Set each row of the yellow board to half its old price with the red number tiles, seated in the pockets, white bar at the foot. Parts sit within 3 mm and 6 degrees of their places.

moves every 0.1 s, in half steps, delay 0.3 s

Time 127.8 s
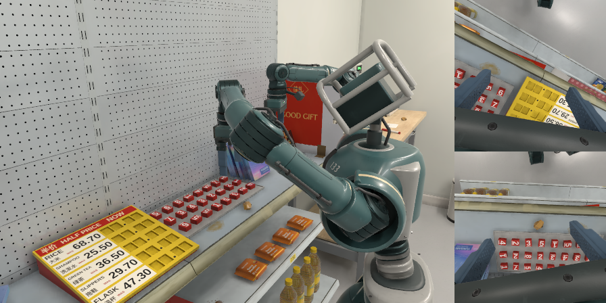C517 R543584562500600500464500407110e612541590 L502589489500600500466500406110e516546417

hold
B500499497
B502497489
B503495478
B504492467
B506490457
B507487448
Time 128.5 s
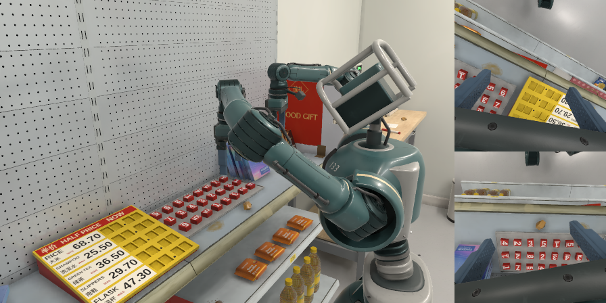C517 R546584565500600500461500408110e616541591 L502589494500600500463500407110e514546421

B508485440
B508484434
B509483428
B509482424
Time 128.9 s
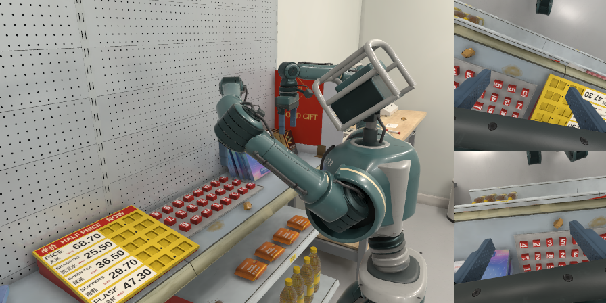C517 R559584579500600500447500415110e633541594 L505589516500600500449500414110e505546442

B509481423
B509481424
B510481425
B509482427
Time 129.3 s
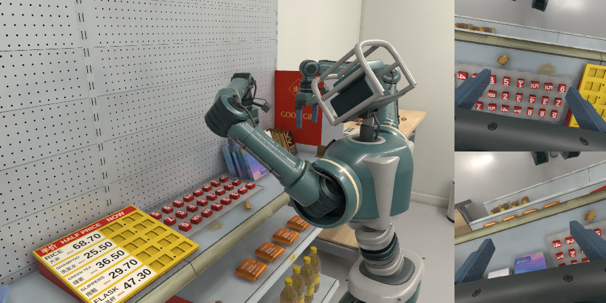C517 R580584594500600500432500427110e652541594 L514589543500600500433500426110e500546466

B508484432
B508485438
B507487445
B506489454
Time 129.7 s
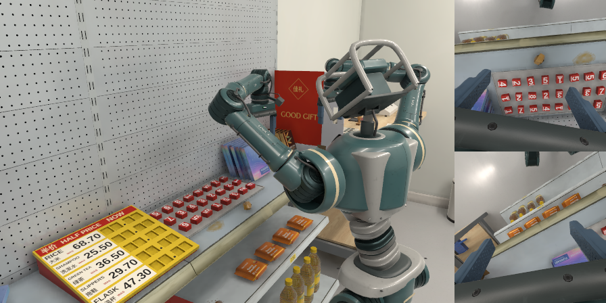C517 R610584607500600500415500447110e682541588 L533589574500600499416500445110e501546507

B505491463
B504494473
B502496485
hold
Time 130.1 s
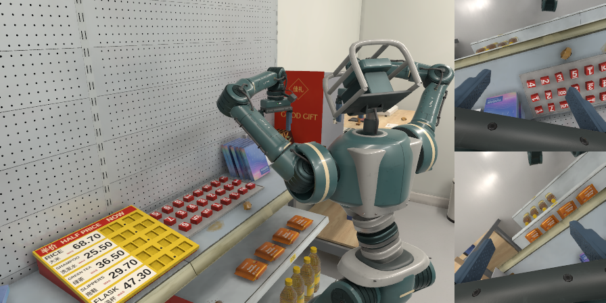C517 R628584611500600500408500460110e697541581 L548589589500600500409500458110e506546528

hold
hold
hold
hold
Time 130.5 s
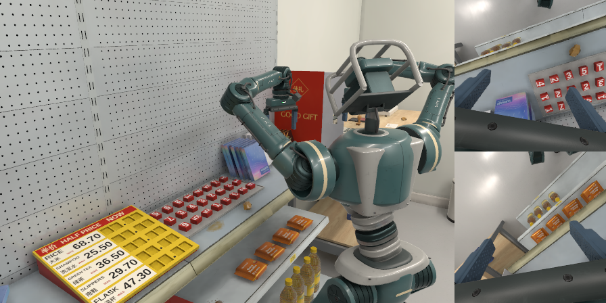C517 R632584611500600500407500462110e700541580 L551589592500600500408500461110e507546532

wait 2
R500498500 L500498500
R500488500e500488500 L500488500e500488500
R500476500e500474500 L500476500e500474500
R500472500e500470500 L500472500e500470500
R500480500e500480500 L500480500e500480500
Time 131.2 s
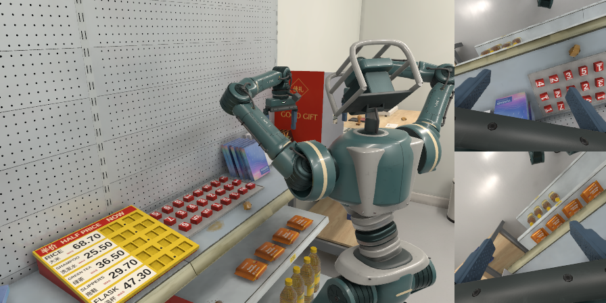C517 R632584611500600500407500462110e700540580 L550589592500600500408500460110e507545532

hold
R500500500 L500500500
hold
hold
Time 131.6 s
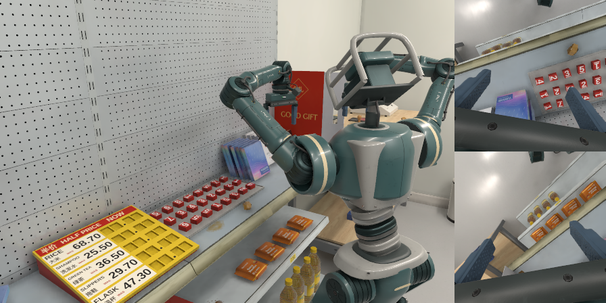C517 R632579611500600500407500462110e700536580 L550584592500600500408500461110e507541532

L477514498500498500460
L450532499500496500460
L422554497500492500460
L401568497500488500460e446540465
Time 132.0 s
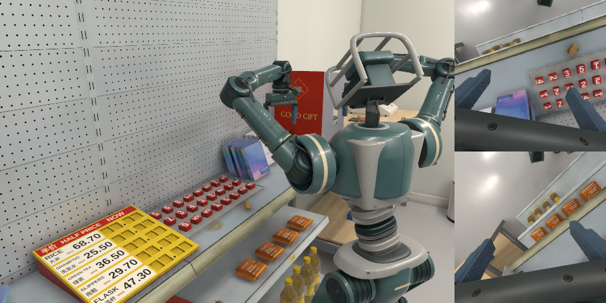C517 R632579611500600500407500462110e700536580 L550584592500600500408500460109e506541531

L392578495500484500463e445544459
L391580494500482500500e450548460
L389582495500480500500e457550464
L391580496501480501500e463548467
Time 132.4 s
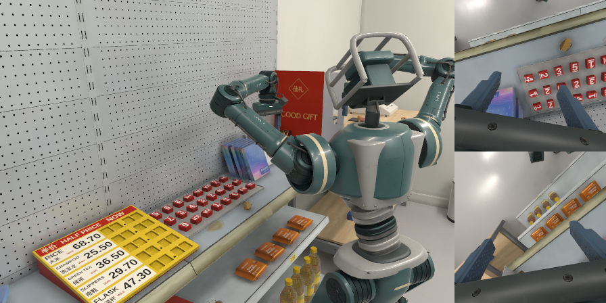C517 R632579611500600500407500462110e700536580 L532597591500600500411500454073e495550524

L391580496501480501500e469546472
L391580496500480500500e475544477
L389578495500480500500e479542481
L389574495501480501500
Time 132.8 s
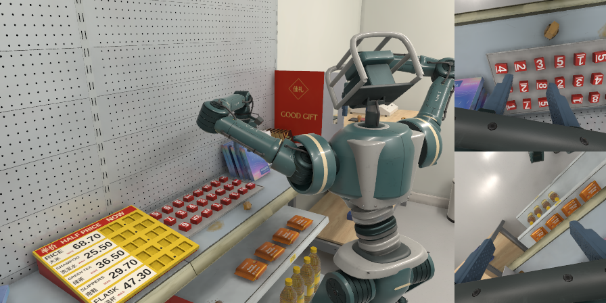C517 R632579611500600500407500462110e700536580 L507615590500600500419500441050e486561517

L386574495501482501500
L385572497501484501500
L388560496501486501500
L395550497500488500500
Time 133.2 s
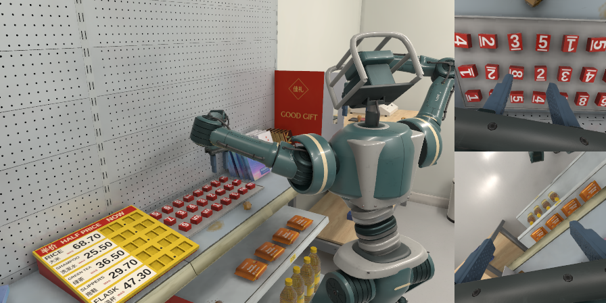C517 R632579611500600500407500462110e700536580 L483633588501600500429501429050e482571514

L419532498500492500500
L445518499500494503500e504508517
L475506501
hold
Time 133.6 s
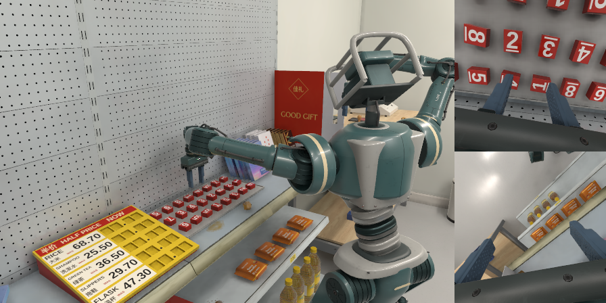C517 R632579611500600500407500462110e700536580 L461645587501600500436501423050e481576516

L500498503
hold
L500502500
L503520500
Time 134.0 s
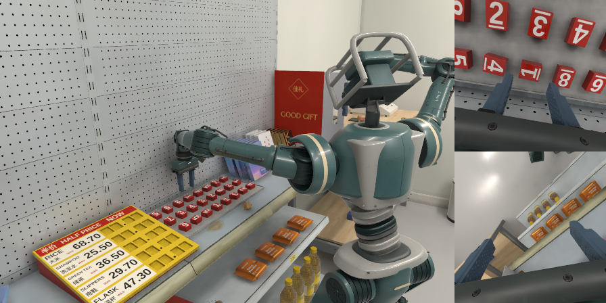C517 R632579611500600500407500462110e700536580 L454647587500600500438500422050e482578519

L504538498501500499500e494526497
L501544499
L499540499500500500493
L501526501
L501512501
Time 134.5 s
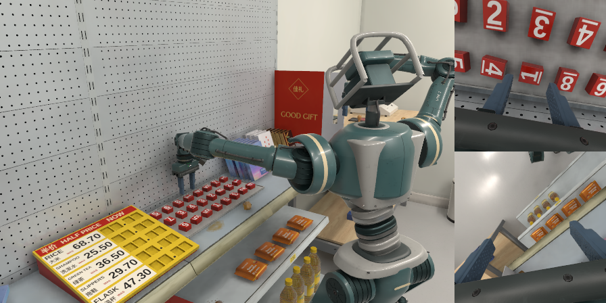C517 R632579611500600500407500462110e700536580 L454653587500600500438500422050e481582519

hold
hold
L500500500500500500482
hold
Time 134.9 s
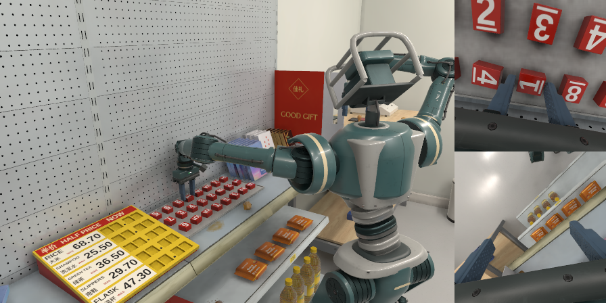C517 R632579611500600500407500462110e700536580 L454657587500600500438500422043e481583519

hold
hold
hold
hold
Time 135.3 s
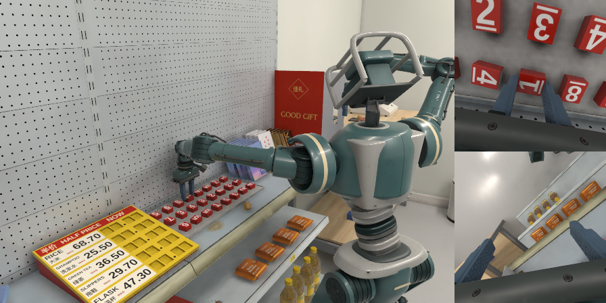C517 R632579611500600500407500462110e700536580 L454657587500600500438500422035e481583519

L500478494
L496456486500498500500
L484446451503486500500
L472450414504472498500
L467458390505460497500
L465466383507452498500
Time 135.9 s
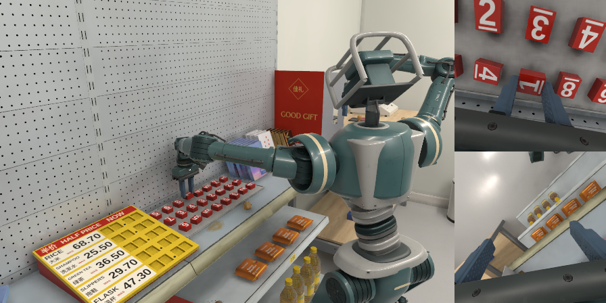C517 R632579611500600500407500462110e700536580 L454651584500600501439500420035e480580513

L463474382508444500500
L462478380508440500500
L462482378510438501500
L461484379509436502500
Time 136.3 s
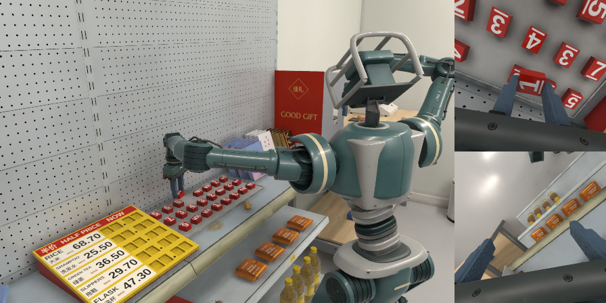C517 R632579611500600500407500462110e700536580 L446642560500600506468506405035e478583486

L459486378507434504500e535558419
L459488375507434504500e538564430
L460492376509438505500e539558441
L459494375505440507500
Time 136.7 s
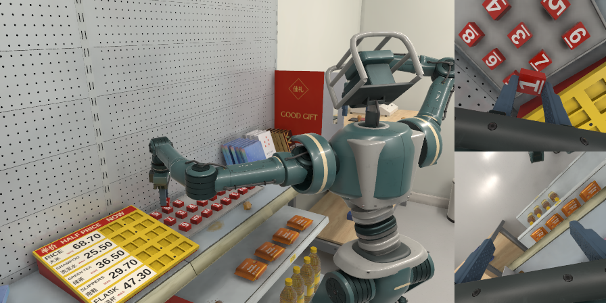C517 R632579611500600500407500462110e700536580 L438638534494599512516513402035e485595464

L460498376503444508500
L461500382503448508500
L466502394502460504500e524520476
L471504412500472503500e519518485
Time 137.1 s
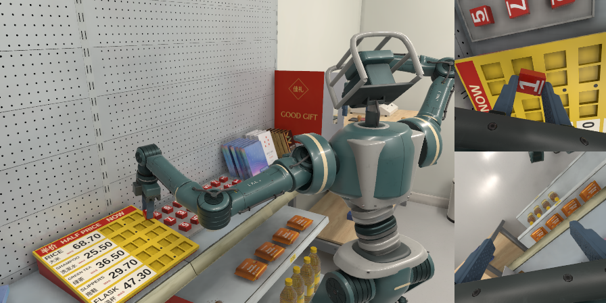C517 R632579611500600500407500462110e700536580 L429637506483598513558520421035e494606452

L480504439500480503500e511510491
L486504461500488503500e509506492
L492504479
L497500495
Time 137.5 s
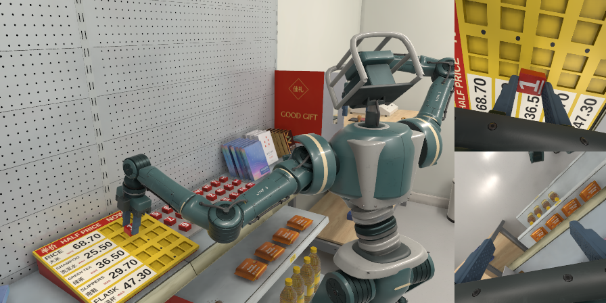C517 R632579611500600500407500462110e700536580 L423638485477597509577524440035e498610448

hold
hold
L506516511497500500500
L514532520496500499500
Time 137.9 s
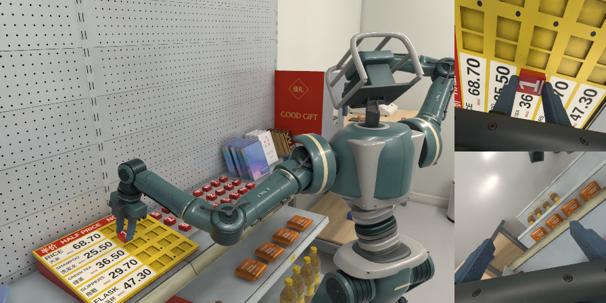C517 R632579611500600500407500462110e700536580 L421638481476597508578525443035e499610447

L510538519
L504534514
L502526507e503508500
L500518503e501508501
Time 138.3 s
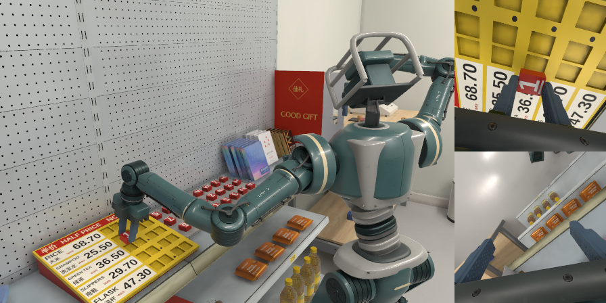C517 R632579611500600500407500462110e700536580 L423642484476597506578523443035e499611446

L501512501e503508500
L504506501
L501506501501500496500
L499506501502502491500
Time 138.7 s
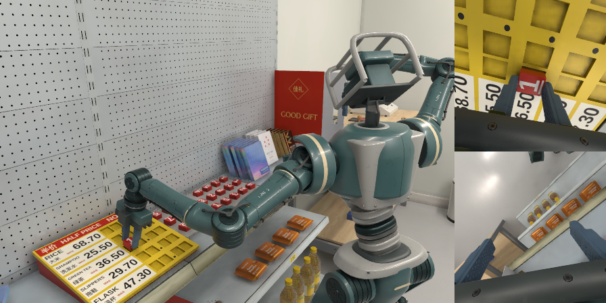C517 R632579611500600500407500462110e700536580 L423648485476597506579523443035e500612446

L497508500502502489500
L497508500502500489500
L497504500501500493500
hold
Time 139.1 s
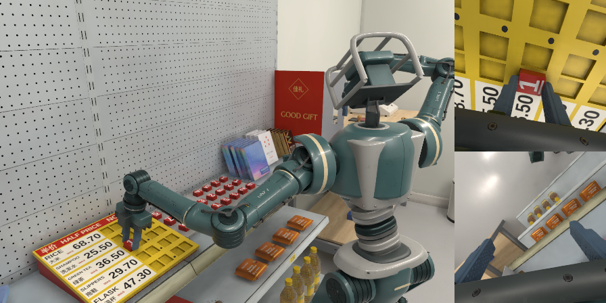C517 R632579611500600500407500462110e700536580 L423649485480598508579521442035e498611448

hold
L499500501499500501515
hold
hold
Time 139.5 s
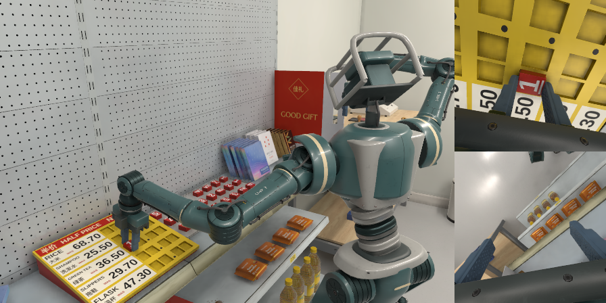C517 R632579611500600500407500462110e700536580 L423650485485598508580517442035e497610449

hold
hold
hold
L505482507
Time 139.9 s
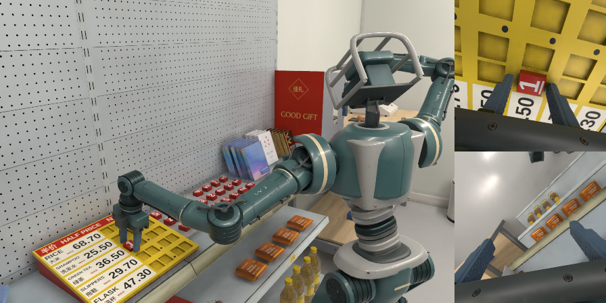C517 R632579611500600500407500462110e700536580 L423650485484598508580517442050e497610449

L511462521
L519456560500500497500e481484518
L527462599498500496500e468476533
L530474623497502495500e460466545
L533486628497502492500e458454551
